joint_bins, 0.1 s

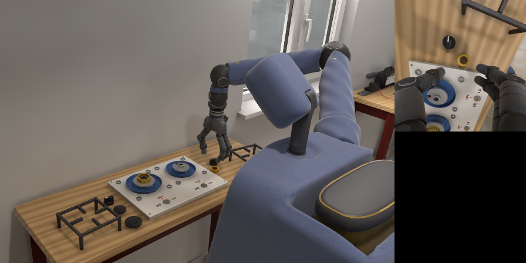R joints 127 52 -129 113 -73 16 -42, 693 -380 71, 1 2 -100, -99 -13 -1, 68, tips 0 -46 177, 15 45 178, -15 45 178. Torso joints 623. Base. Camera -396 716 871, 67 -62 -41, -66 -75 6

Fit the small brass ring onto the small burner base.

126 129 127 128 129 125 127 115 128 128 128 128 128 128 128 128 128 128 128 128 128
